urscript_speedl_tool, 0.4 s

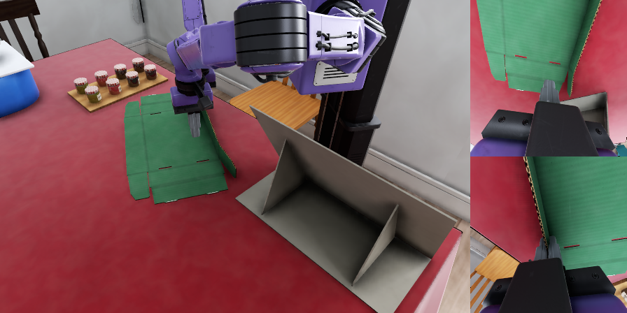R -113 619 980, 0 100 0, -96 0 -27, 6. L -103 522 703, 0 100 0, 96 0 27, 0. Base. Camera 649, 0 66 75, 100 0 0

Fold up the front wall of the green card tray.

speedl(in_tool([0.043, 0.002, 0.002, 0.00, 0.00, 0.28]), a=5) # right
rq_move(255) # right
speedl(in_tool([0.000, 0.000, 0.000, 0.00, 0.00, 0.00]), a=5) # left
rq_move(255) # left
set_base([0.000, 0.000, 0.000])
